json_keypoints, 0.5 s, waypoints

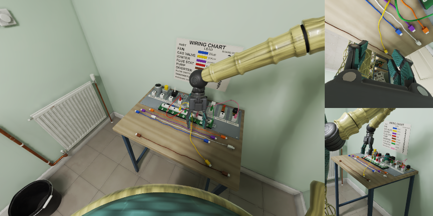R 557 -162 166, -38 -6 -92, -8 -99 10, 66. Base. Camera 132 1 685, 72 2 -69, 3 -100 0
{"arm": {"points": [603.3, -155.1, 276.1, 560.9, -119.6, 161.3, 553.6, -204.9, 169.8]}, "base": [0.0, 0.0, 0.000]}

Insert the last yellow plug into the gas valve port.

{"arm": {"points": [539.0, -160.5, 229.5, 456.8, -162.8, 132.2, 498.4, -238.0, 136.9]}}
